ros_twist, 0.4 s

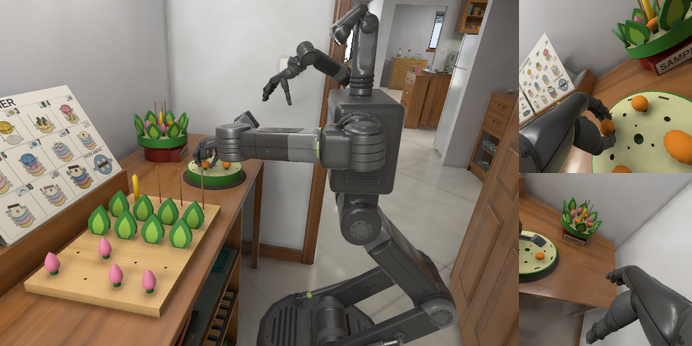R 283 -413 273, 0 0 -100, 93 -37 0, 96, tips 15 -12 123, 21 106 124, 4 106 125, -13 107 122, -28 104 102. L 514 -139 69, 24 4 -97, -94 -25 -24, 26, tips 15 -25 125, 24 -65 125, 6 -67 126, -10 -43 56, -22 -42 51. Base. Camera 186 954 536, 10 -91 -40, -99 -13 5

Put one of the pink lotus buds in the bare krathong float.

right_twist: {linear: {x: 0.000, y: 0.000, z: 0.000}, angular: {x: 0.00, y: 0.00, z: 0.00}}
right_gripper: {position: 0.096}
right_thumb: {thumb_x: 0.000, thumb_y: 0.000, thumb_z: 0.000}
right_index: {index_x: 0.000, index_y: 0.000, index_z: 0.000}
right_middle: {middle_x: 0.000, middle_y: 0.000, middle_z: 0.000}
right_ring: {ring_x: 0.000, ring_y: 0.000, ring_z: 0.000}
right_little: {little_x: 0.000, little_y: 0.000, little_z: 0.000}
left_twist: {linear: {x: 0.001, y: 0.000, z: 0.008}, angular: {x: 0.00, y: 0.00, z: 0.00}}
left_gripper: {position: 0.032}
left_thumb: {thumb_x: 0.000, thumb_y: 0.007, thumb_z: 0.001}
left_index: {index_x: 0.001, index_y: -0.011, index_z: 0.000}
left_middle: {middle_x: 0.000, middle_y: -0.010, middle_z: 0.001}
left_ring: {ring_x: 0.001, ring_y: 0.006, ring_z: 0.005}
left_little: {little_x: -0.002, little_y: 0.001, little_z: 0.003}
cmd_vel: {linear: {x: 0.000, y: 0.000}, angular: {z: 0.000}}
